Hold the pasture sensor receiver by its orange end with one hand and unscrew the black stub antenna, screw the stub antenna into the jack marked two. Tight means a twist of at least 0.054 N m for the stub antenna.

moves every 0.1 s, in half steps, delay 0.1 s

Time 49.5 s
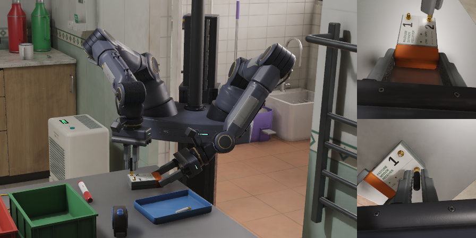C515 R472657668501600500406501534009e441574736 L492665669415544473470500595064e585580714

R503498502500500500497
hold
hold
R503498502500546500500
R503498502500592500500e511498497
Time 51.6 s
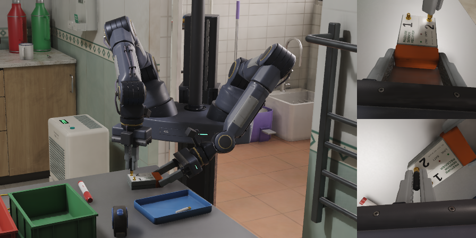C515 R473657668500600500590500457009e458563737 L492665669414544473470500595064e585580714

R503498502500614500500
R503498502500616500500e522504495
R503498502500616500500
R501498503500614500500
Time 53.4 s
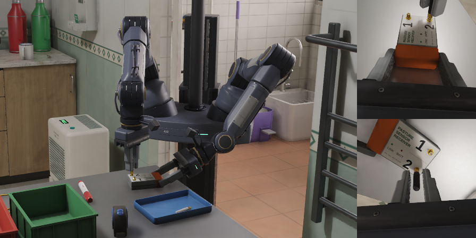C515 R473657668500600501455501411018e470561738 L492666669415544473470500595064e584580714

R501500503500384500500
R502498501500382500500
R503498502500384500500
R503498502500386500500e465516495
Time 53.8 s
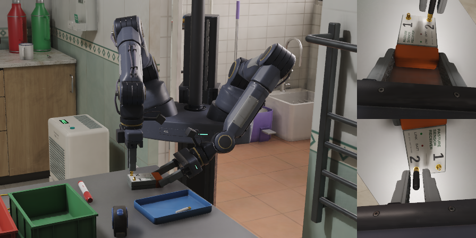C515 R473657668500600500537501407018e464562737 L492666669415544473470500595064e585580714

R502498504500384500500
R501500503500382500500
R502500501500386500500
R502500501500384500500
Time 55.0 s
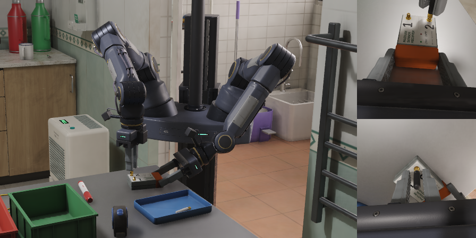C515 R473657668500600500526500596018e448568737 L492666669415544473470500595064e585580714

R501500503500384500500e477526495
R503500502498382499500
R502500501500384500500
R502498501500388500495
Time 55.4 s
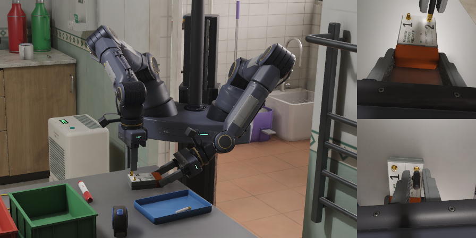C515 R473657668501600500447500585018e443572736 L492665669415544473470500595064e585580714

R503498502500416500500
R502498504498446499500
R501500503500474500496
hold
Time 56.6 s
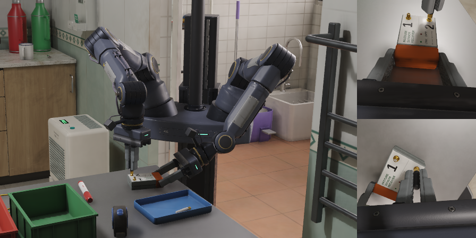C515 R473657668500600500428500570009e443573736 L492666669414544473470500595064e585580714

R502498501500616500500
R502498501499616502500
R502498501499616502500
R503498502500616500500
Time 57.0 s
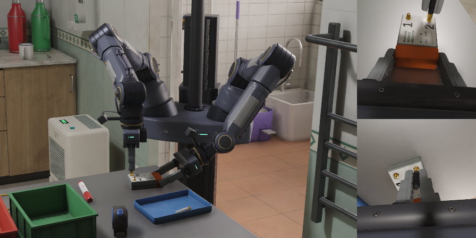C515 R473657668500600500504500600009e446570737 L492666669415544473470500595064e585580714

R502498501500616500500
R502498501500618500500
R502498501499616502500e519498496
R502498501499616502500
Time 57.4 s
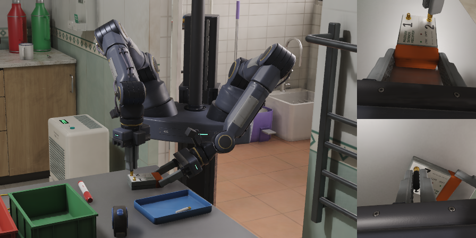C515 R473657668501600500576500565009e450566737 L492665669415544473469500595064e585580714

R502498501500616500500
R502498501500618500500
R502500501500618500500
R503498502500618500500
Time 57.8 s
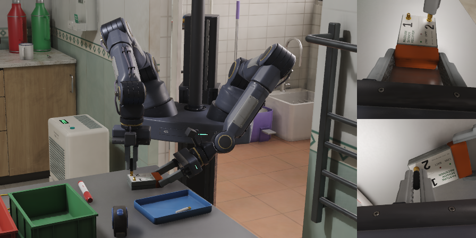C515 R472657668500600500599500486009e455564737 L492665669415544473469500595064e585580714

R501498503500614500500
R502498504499616502500
R502498501499616502500
R503498502500616500500
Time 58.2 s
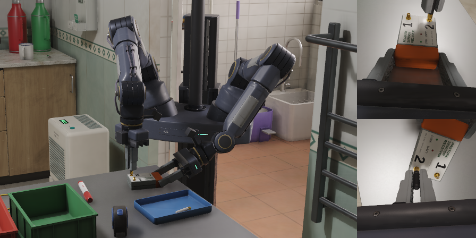C515 R472657668500600500557500418009e461562737 L492665669415544473470500595064e585580714

R502498501500618500500
R502498504500618500500
R502498504500616500500
R503498502500610500509
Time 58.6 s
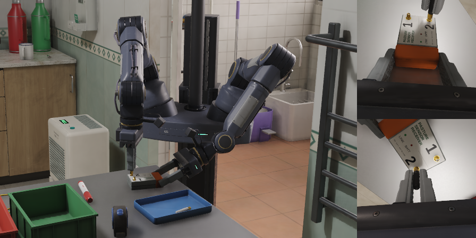C515 R472657668500600501476501403009e467561738 L492665669415544473470500595064e585580714

R503498502500582500500
R503498502500552500500
R502498501500524500500
hold
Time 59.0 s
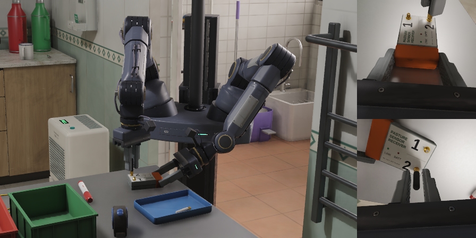C515 R473657668500600501430501428018e472561738 L492666669415544473470500595064e585580714

R501500503
hold
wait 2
R501498503499454502500e480506494
R501498503499408502500
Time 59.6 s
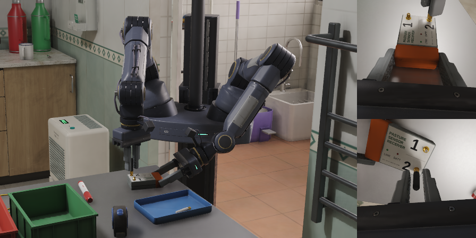C515 R473657668500600501430501429018e472561738 L492666669415544473470500595064e584580714

R501498503500384500500
R503500502500384500500
R503498502500384500500
R502498504500384500500
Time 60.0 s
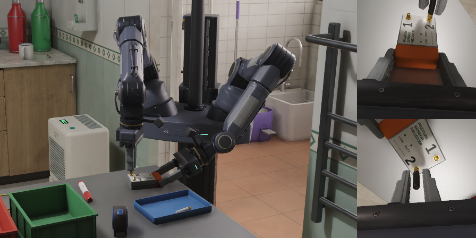C515 R472657668500600500495500400018e466561738 L492666669415544473470500595064e584580714

R501498503500384500500
R502500501500384500500
R502500501500384500500
R502500504500384500500
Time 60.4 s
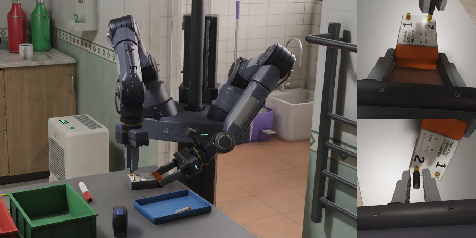C515 R472657668500600500571500429018e460562738 L492666669415544473470500595064e585580714

R502498504500382500500
R503498502500386500500
R502498501500384500500
R501500503500382500500
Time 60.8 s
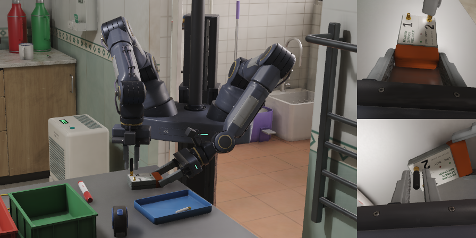C515 R473657668500600500600500504018e455564737 L492666669415544473470500595064e585580714

R502500504499382502500e474524493
R503500502499382502500
R503500502500386500500
R502498501500382500500
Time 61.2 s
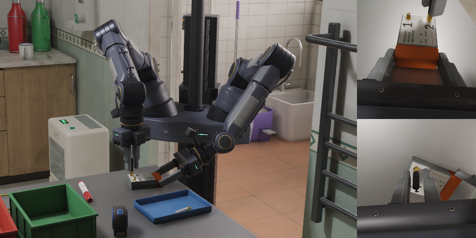C515 R473657668500600499563500577018e449567737 L492666669414544473470500595064e585580714

R501498503500384500500
R501498503499384502500
R503500502499382502500
R503500502500382500500
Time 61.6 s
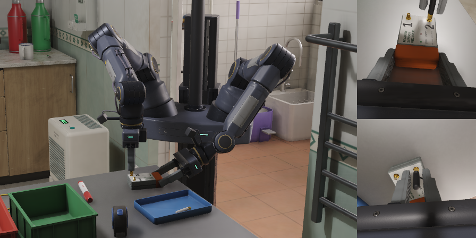C515 R472657668500600500475500597018e444571737 L492665669415544473470500595064e584580714

R502500504500384500500
R501498503500390500495
R502498504500414500500e485524493
R502498501500448500500
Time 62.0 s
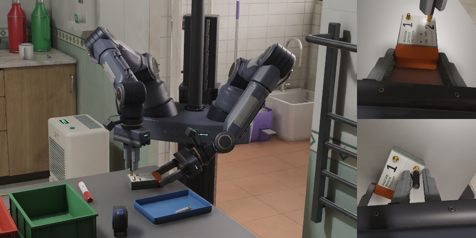C515 R473657668500600500417500556018e442573736 L492666669415544473470500595064e584580714

R502500501500474500500
R503500502500492500496
hold
R502498504500500500497
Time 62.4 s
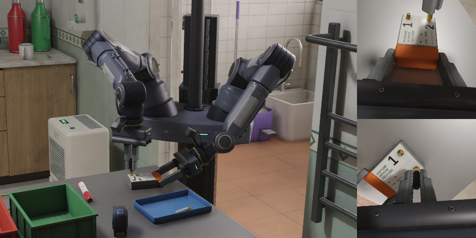C515 R473657668501600500406500534009e440575736 L492666669415544473470500595064e585580714

hold
hold
R502498501500548500500
R503498502499594502500
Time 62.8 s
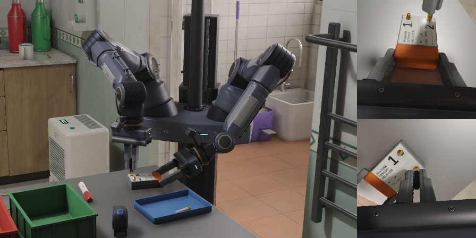C515 R473657668501600500407500536008e440575736 L492666669414544473470500595064e585580714

R503498502499614502500
R503498502500618500500
R502498501500616500500
R502498501500614500500
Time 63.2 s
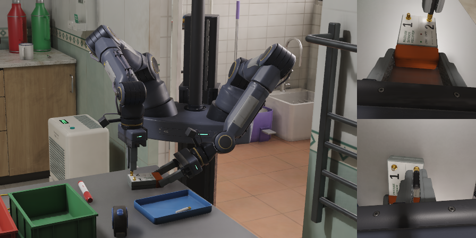C515 R473657668501600500462500593008e444571737 L492666669414544473470500595064e585580714

R502498501500616500500
R503498502500616500500e518496497
R502498501499618502500
R502498501500618500500
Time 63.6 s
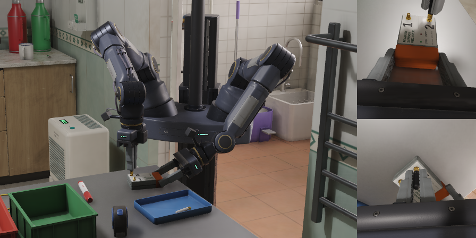C515 R473657668500600500543500590008e448568737 L492666669414544473470500595064e585580714

R502498501500618500500
R501498503500616500500
R502498504500618500500
R503498502500616500500
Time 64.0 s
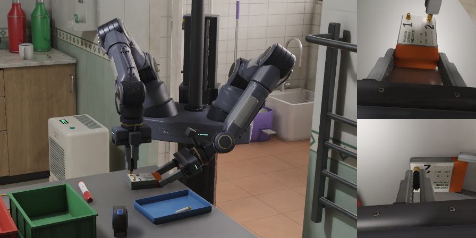C515 R472657668500600500596500528008e452565737 L492665669414544473470500595064e585580714

R502498501500616500500
R502498501500616500500
R501498503500618500500e522500495
R501498503500616500500
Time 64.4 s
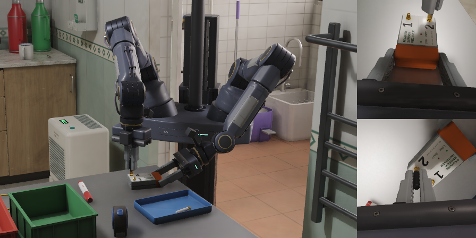C515 R472657668500600500585500448008e458563737 L492665669415544473470500595064e585580714

R502498504500616500500
R502498504500616500500
R502498504500618500500
R502498504500616500500
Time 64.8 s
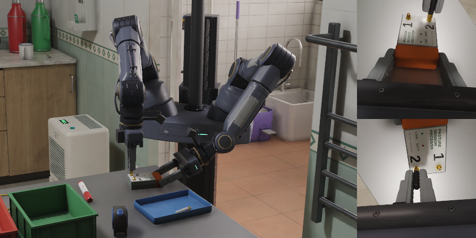C515 R472657668500600500518500402008e463561738 L492665669414544473470500595064e585580714

R503498502500618500500
R503498502500612500510
R503498502500586500500
R502498504500552500500
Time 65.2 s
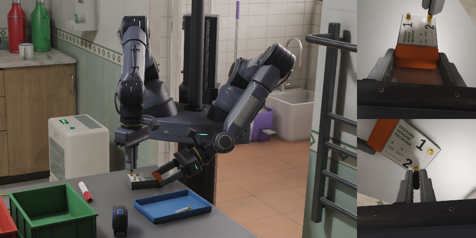C515 R472657668500600500437500422008e471561738 L492665669414544473470500595064e585580714

R501498503500524500500
hold
hold
hold
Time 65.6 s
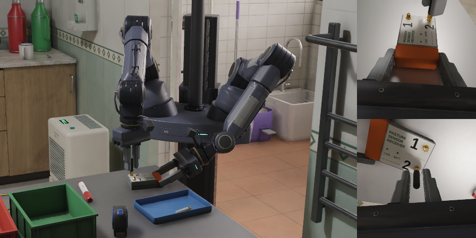C515 R472657668500600500429501429018e472561738 L492666669415544473470500595064e585580714

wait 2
R503498502500456500500e481508493
R503498502500414500500
R501498503500392500500
R501500503500392500500
